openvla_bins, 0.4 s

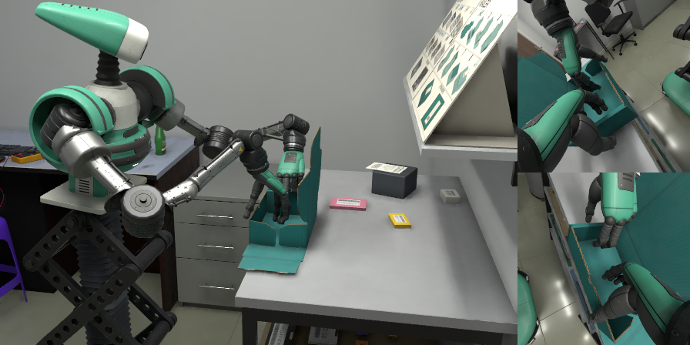R 8 115 1555, -25 95 18, 88 15 45, 77, tips 15 4 127, 21 94 127, 4 99 126, -13 96 122, -28 96 106. L 78 75 1684, 2 95 30, 22 -29 93, 52, tips 15 -13 124, 23 -79 125, 6 -80 125, -10 -40 63, -22 -39 58. Base. Camera 636, -1 -95 -30

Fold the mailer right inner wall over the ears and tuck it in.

126 89 107 133 158 115 234 127 112 126 128 137 126 128 130 127 128 129 128 128 129 127 126 100 112 128 128 129 139 128 127 128 128 128 128 128 128 128 128 128 129 129 128 129 128 128 128
